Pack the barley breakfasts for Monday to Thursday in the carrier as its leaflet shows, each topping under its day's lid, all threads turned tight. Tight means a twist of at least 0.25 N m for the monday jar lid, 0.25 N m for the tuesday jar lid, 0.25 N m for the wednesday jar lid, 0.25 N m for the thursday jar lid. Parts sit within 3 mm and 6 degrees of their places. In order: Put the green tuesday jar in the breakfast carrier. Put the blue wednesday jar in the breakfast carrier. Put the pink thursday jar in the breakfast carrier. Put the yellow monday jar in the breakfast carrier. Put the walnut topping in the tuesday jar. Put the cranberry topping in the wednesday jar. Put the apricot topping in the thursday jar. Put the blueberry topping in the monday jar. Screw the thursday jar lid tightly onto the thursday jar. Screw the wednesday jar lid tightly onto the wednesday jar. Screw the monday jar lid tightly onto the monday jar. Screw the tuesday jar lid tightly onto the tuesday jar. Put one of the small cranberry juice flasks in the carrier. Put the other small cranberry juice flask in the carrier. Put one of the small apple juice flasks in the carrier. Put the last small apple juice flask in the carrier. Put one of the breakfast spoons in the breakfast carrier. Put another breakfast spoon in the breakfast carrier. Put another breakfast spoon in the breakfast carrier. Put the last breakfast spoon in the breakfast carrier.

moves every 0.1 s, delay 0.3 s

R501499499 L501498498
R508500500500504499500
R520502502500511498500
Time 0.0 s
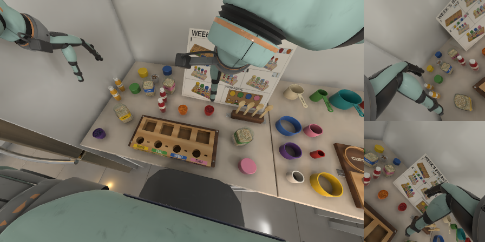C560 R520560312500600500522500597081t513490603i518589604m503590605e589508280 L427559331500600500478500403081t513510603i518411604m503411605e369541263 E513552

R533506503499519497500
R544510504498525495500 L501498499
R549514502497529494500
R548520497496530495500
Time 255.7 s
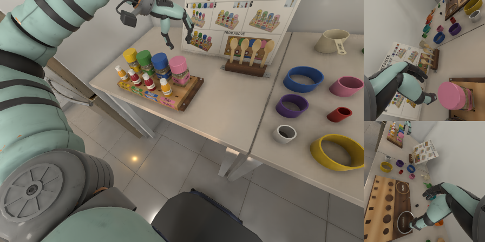C556 R650515233500600500472500596064t512501605i518578605m504578605e614514174 L492546350500599514405504470040t512487604i517434606m503435605e401520307 E533540

L557505505498477496500
L556507501498477496500
L549507498499480496500
L541506496500483496500
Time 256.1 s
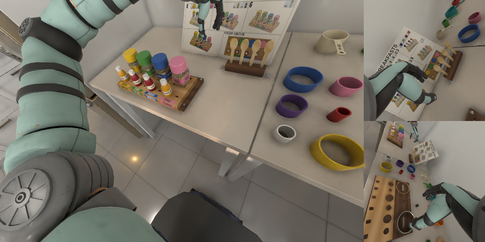C556 R650515232500600500472500596064t512501605i518578605m504578605e614514174 L516546357500600508422505438040t512487604i517434606m503435605e424519319 E533540

L529504497501488497500
L518503498501493498500
L509502498500496499500
L503500499500498499500
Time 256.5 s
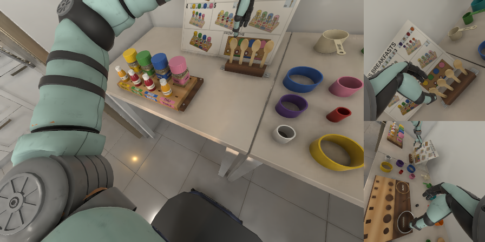C556 R650515232500600500472500596064t512501605i518578605m504578605e614514174 L535549356502600506441506419040t512487604i517434606m503435605e446517322 E533540

L500499499
hold
L499499499
hold
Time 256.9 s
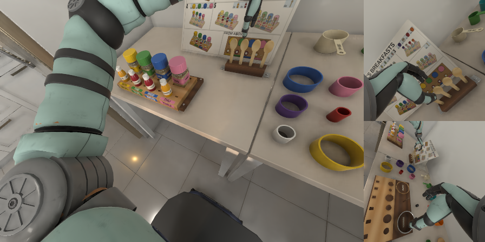C556 R650515232500600500472500596064t512501605i518578605m504578605e614514174 L540550356504600506448507415040t512487604i517434606m503435605e452517322 E533540

L499500500t500497500i500504499m500503500
L499506501t500495500i500506499m500505500e502501500
L499513501500499500500i500506500m500505500e502504501
L499519501t500495500i500504500m500505500
L499521501t500496500i500503500
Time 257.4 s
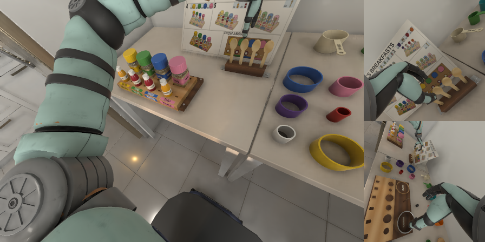C556 R650515232500600500472500596064t512501605i518578605m504578605e614514174 L541551356504600506448507415037t512486604i517436605m503436605e452517322 E533540

L498516500m500501500
L498510499t501491498i500506499m500503499
L498504499t500499500i500501500m500501500
L499501499i500499500
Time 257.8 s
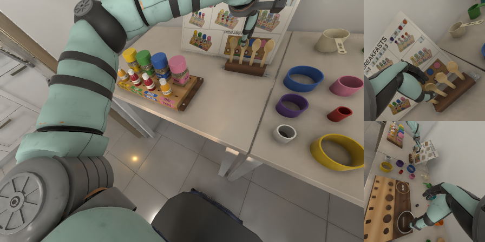C556 R650514232500600500472500596064t512501605i518578605m504578605e614514174 L541558356504600506448507415027t513481604i517441605m503441605e452520323 E533540

hold
hold
Lt500498500i500502500m500503500
Lt500495500i500504500m500505500
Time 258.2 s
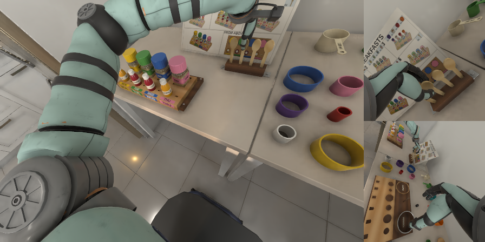C556 R650514232500600500472500596064t512501605i518578605m504578605e614514174 L541561356504600506448507415022t513478604i517444605m503443605e452521323 E533540

Lm500505500
Lt500496500i500504500m500505500
Lt500496500i500504500m500505500
Lt500496500i500504500m500505500
Lt500496500i500504500m500505500
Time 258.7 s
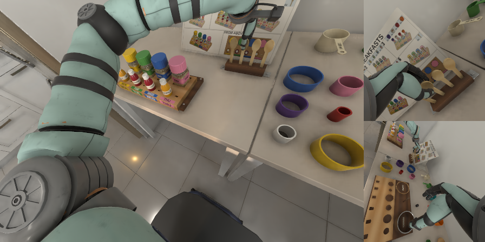C556 R650514232500600500472500596064t512501605i518578605m504578605e614514174 L541562356504600506448507415016t513475604i517445605m503447605e452521323 E533540

Lt500496500i500504500m500505500
Lt500496500i500504500m500506500
Lt500496500i500505500
Lt500501500i500505500m500501499
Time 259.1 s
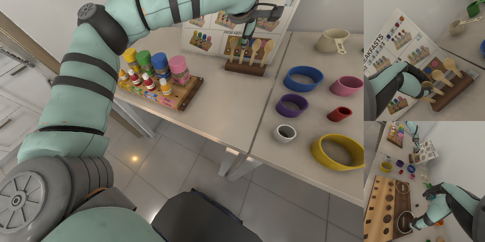C556 R650514232500600500472500596064t512501605i518578605m504578605e614514174 L541562356504600506448507415007t513471604i517450605m503453605e452521323 E533540

Lt500498499m500502499
Lt500493498i500502499m500503499
Lt500491498
Li500502499m500503499
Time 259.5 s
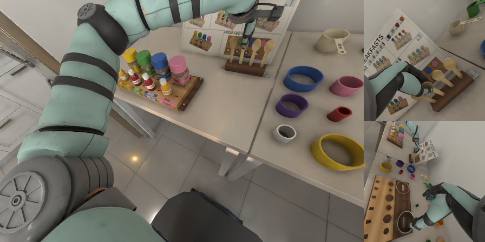C556 R650514232500600500472500596064t512501605i518578605m504578605e614514174 L541561356504600506448507415002t513470605i518454606m503456606e452521323 E533540

Li500503498m501504498
hold
hold
L498497499500511500500
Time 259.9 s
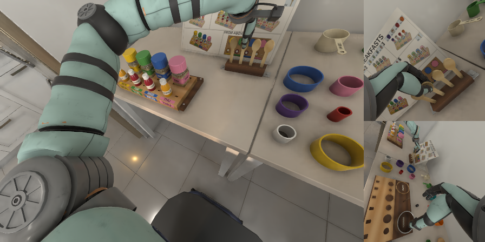C556 R650514232500600500472500596064t512501605i518578605m504578605e614514174 L541562356504600506448507415001t513468605i518454606m503456606e452521323 E533540

L498496499500521500500
L497494499501515499500
L498492499500505499500
L499488499
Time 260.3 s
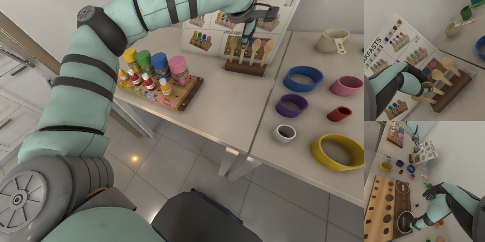C556 R650515232500600500472500596064t512501605i518578605m504578605e614514174 L541561356504600506442507419001t513468605i518454605m504456606e451522323 E533540

L499485499
L499484499
L498485500
L498488500
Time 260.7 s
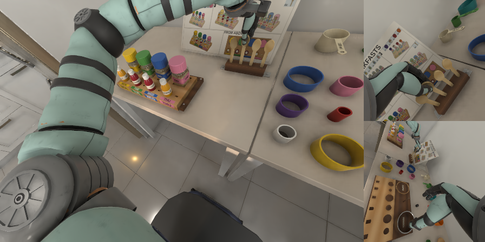C556 R650514232500600500472500596064t512501605i518578605m504578605e614514174 L541558356505600505432507427001t513468605i518454605m504456606e449522324 E533540

L499491500
L499494499
hold
hold
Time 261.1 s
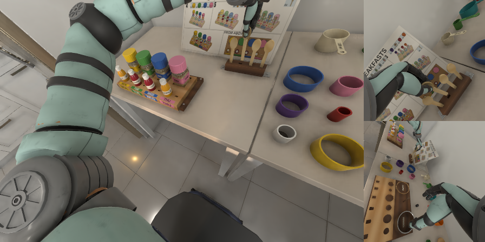C556 R650514232500600500472500596064t512501605i518578605m504578605e614514174 L541552356505600505432507427001t513468605i518454605m504457606e449520323 E533540

hold
L493487494
L487474487
L477467477
L466465469500499500500
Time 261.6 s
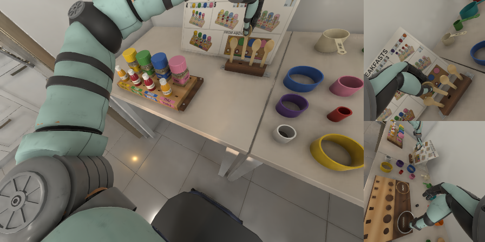C556 R650514232500600500472500596064t512501605i518578605m504578605e614514174 L541551356505600505432507427001t513468605i518454605m504457606e449520323 E533540

L457468470
L450474475
L444480483499499501500e452492484
L440484490
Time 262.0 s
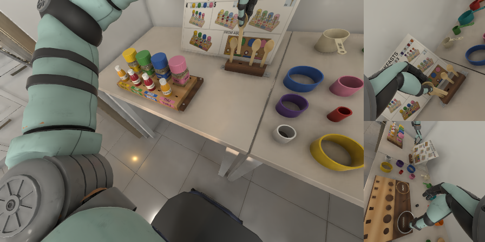C556 R650514232500600500472500596064t512501605i518578605m504578605e614514174 L531539347506600506433508427001t513468605i518454605m504457606e439513320 E533540

L439487493
L438490496499499501500
L437492499
L437493500
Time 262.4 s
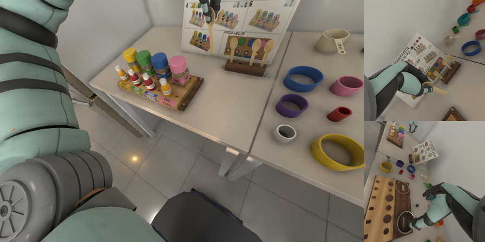C556 R650514232500600500472500596064t512501605i518578605m504578605e614514174 L508530339506600507434509426001t513468605i518454605m504457606e418510313 E533540

L437494500499499501500
L438497501t501493497i500503499
L438503501
L439510501499499501500
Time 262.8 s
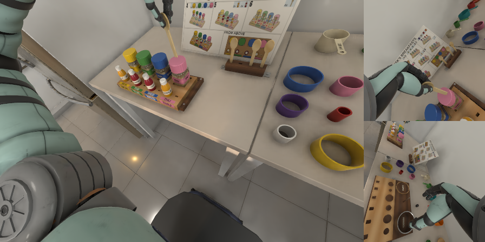C556 R650514232500600500472500596064t512501605i518578605m504578605e614514174 L481527338506600507434509425001t513468605i518454605m504457606e396514300 E533540

L446522500e476519463
L455534500500499501500e480521465
L470538500500499500500e487517473
L484536500
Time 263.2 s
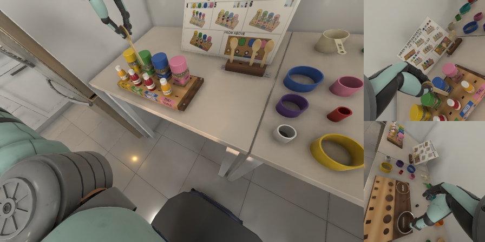C556 R650514232500600500472500596064t512501605i518578605m504578605e615514174 L454529338505600506435508424000t514468604i518454605m504457606e381521283 E533540

L494528500
L498519499
L499511499
L499505499
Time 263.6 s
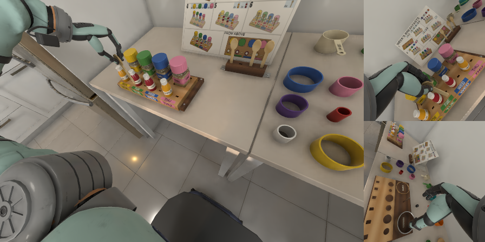C556 R650515233500600500472500596064t512501605i518578605m504578605e615514174 L440545339505600506436508424000t514468604i518454605m504457606e375529270 E533540

hold
L499499499
hold
hold
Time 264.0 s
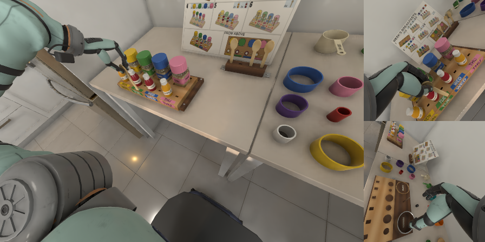C556 R650515233500600500472500596064t512501605i518578605m504578605e615514174 L440552339505600506436508424000t514468604i518454605m504457606e374530267 E533540

L500498501
L501498503
L501499502
L501499500
hold
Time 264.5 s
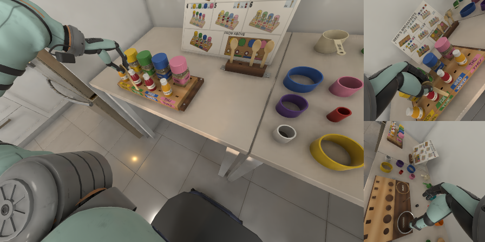C556 R650515233500600500472500596064t512501605i518578605m504578605e615514174 L440552339505600506436508424000t514468604i518454605m504457606e374530268 E533540

hold
hold
L502500504501501501500
L505502509501502501500
L507503512501502501500
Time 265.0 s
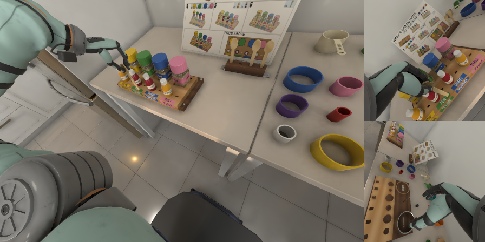C556 R650515233500600500472500596064t512501605i518578605m504578605e615514174 L440552340505600506436508424000t514468604i518454605m504457606e374530268 E533540

L508503512502502501500
L506502509502502501500e504500513
L503501506501502500500
L501499503501501500500
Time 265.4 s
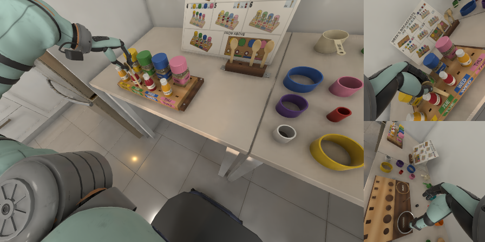C556 R650515233500600500472500596064t512501605i518578605m504578605e615514174 L443553344504600507434507425000t514468604i518454605m504457606e375528272 E533540

L501499501
hold
Lt499493498
hold
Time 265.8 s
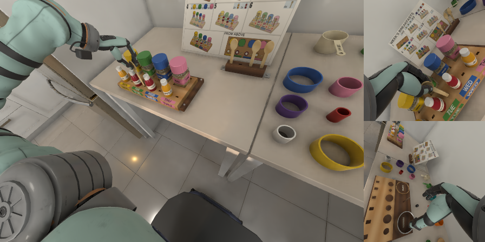C556 R651515233500600500472500596064t512501605i518578605m504578605e615514174 L445555347503600508432508427000t514468604i518454605m504457606e377528276 E533540

hold
L499498498
L499499497500501499500
L499500498
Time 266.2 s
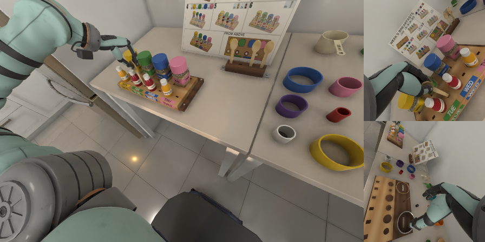C556 R651515233500600500472500596064t512501605i518578605m504578605e615514174 L445555347503600508432508427000t514468604i518454605m504457606e377528276 E533540

L499501500
L499502501
L500502501
L500501500
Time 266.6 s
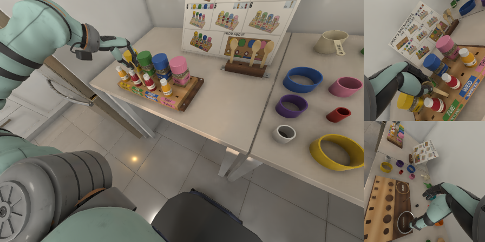C556 R651515233500600500472500596064t512501605i518578605m504578605e615514174 L445555347504600508431509428000t514468604i518454605m504457606e376528275 E533540

L499501499
L499501499
hold
hold
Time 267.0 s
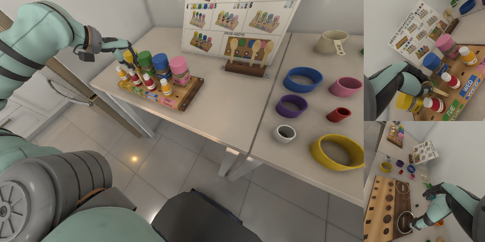C556 R651515233500600500472500596064t512501605i518578605m504578605e615514174 L445556347504600508431509428000t514468604i518454605m504457606e376528276 E533540

hold
L499503499
L499506499
L499507499500499500500
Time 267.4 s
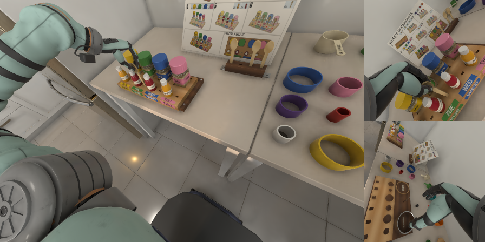C556 R651515233500600500472500596064t512501605i518578605m504578605e615514174 L445557347504600508431509428000t514468604i518454605m504457606e376528275 E533540

L498507498500498500500
L498505498
L499503499
hold
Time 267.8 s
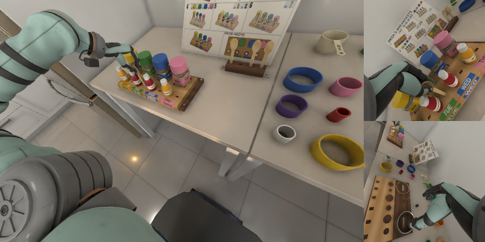C556 R651515233500600500472500596064t512501605i518578605m504578605e615514174 L445560347504600508432509427000t514468604i518454605m504457606e376528275 E533540

L500500499
hold
hold
hold
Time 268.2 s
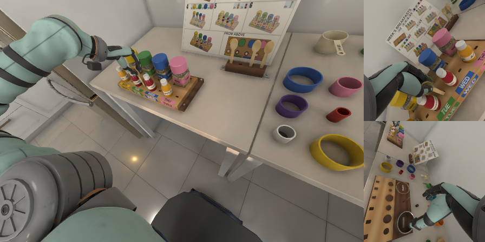C556 R651515233500600500472500596064t512501605i518578605m504578605e615514174 L444562347504600509433509427000t514468604i518454605m504457606e376529274 E533540

Lt500497499i500502500m500502499
Lt501500500i500501500m500501500
Lt500501500i500499500m500499500
Lt500501500i500498500m500498500
Lt500502500i500497500m500497500
Lt500503500i500497500m500497500
Lt499508500i500491500m500489500
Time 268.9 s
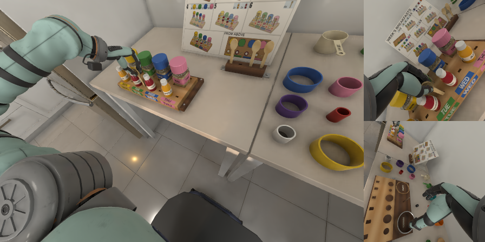C556 R651515233500600500472500596064t512501605i518578605m504578605e615514174 L445562347503600508433509427003t514470605i518453605m504456606e376529274 E533540

Lt499508500i500491500m500488499
hold
hold
hold
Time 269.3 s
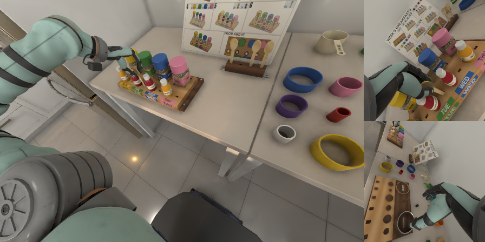C556 R651515233500600500472500596064t512501605i518578605m504578605e615514174 L445562347503600508433509427014t513475605i518447605m504449606e376529274 E533540

hold
L499491499i499500500
L499477499
L508468501500499500500
L525466504500498500500
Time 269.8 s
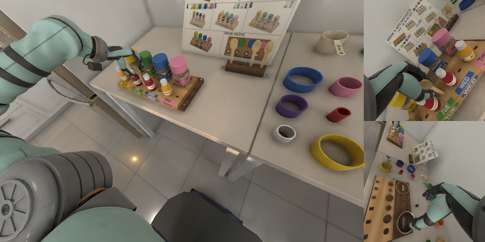C556 R651515233500600500472500596064t512501605i518578605m504578605e615514174 L445562347503600508433509427024t513479605i518442605m504442605e376529274 E533540

L541473506499498500500
L552485508499497499500
L558493509500496499500
L559496509500496499500
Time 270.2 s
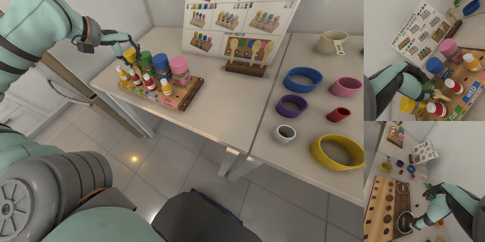C556 R651515233500600500472500596064t512501605i518578605m504578605e615514174 L450550348503600508434508426025t513479605i517442605m504442605e379525280 E533540

L559497508500497499500
L559499508501497499500e547486536
L559501508501496499500e550487532
L558502508501496499500
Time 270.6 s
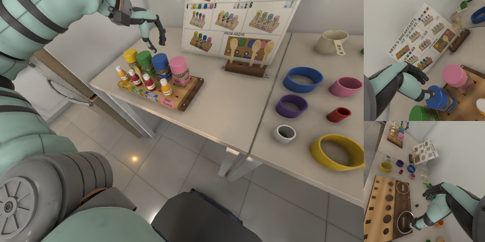C556 R650515233500600500472500596064t512501605i518578605m504578605e614514174 L474546352503600506438507422025t513479605i517442605m504442605e393518298 E533540

L558504508500497499500
L558505508500497499500
L554505507501496499500
L546505506501497499500
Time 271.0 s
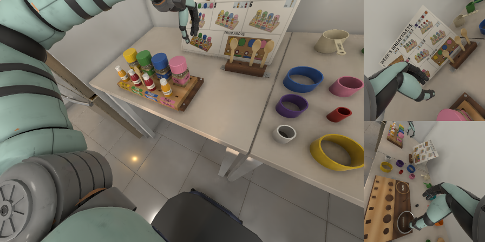C556 R650515232500600500472500596064t512501605i518578605m504578605e614514174 L501547356503600506442507419025t513479605i517442605m504442605e414512313 E533540

L535503505501498499500
L523502504
L512501502501499499500
L505499501
